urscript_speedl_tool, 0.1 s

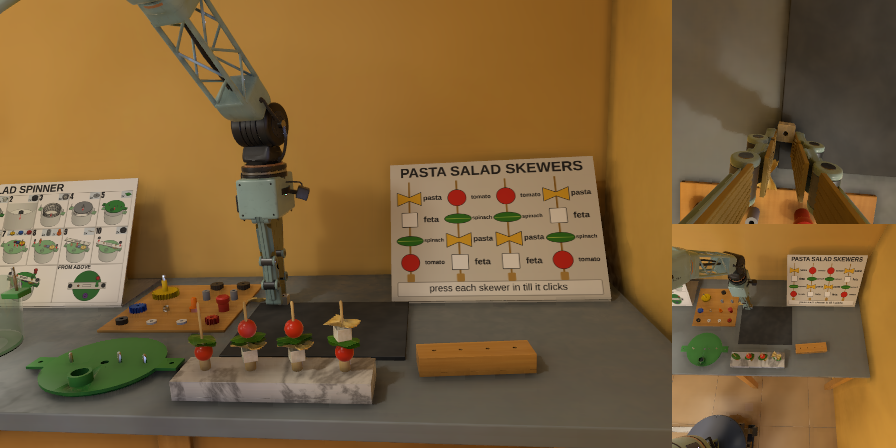R -148 368 1103, 0 100 0, -21 0 -98, 20. Base. Camera 404, -1 21 98, 100 6 0

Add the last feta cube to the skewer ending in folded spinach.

speedl(in_tool([0.002, 0.018, -0.101, 0.00, 0.00, 0.00]), a=5)
rq_move(255)
set_base([0.000, 0.000, 0.00])
